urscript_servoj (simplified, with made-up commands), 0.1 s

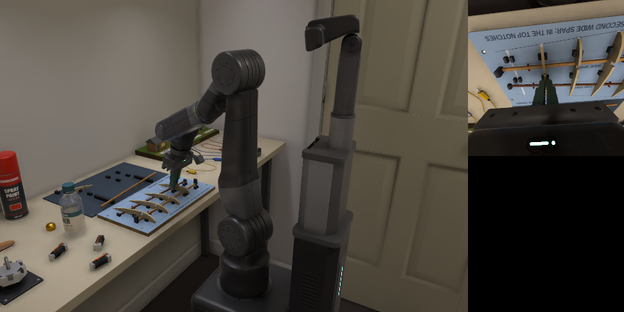R joints 14 11 107 4 47 -15, 418 -145 45, 26 -1 -97, 3 100 0, 3. Torso joints 327. Base. Camera -333 798 617, 44 -82 -37, -88 -48 1
servoj([0.2491, 0.1916, 1.8675, 0.0771, 0.8245, -0.2642])
rq_move(247)
set_torso([0.327])
set_base([0.000, 0.000, 0.0000])

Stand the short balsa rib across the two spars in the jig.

servoj([0.2496, 0.2009, 1.8681, 0.0724, 0.8228, -0.2625])
rq_move(252)
set_base([0.000, 0.000, -0.0001])
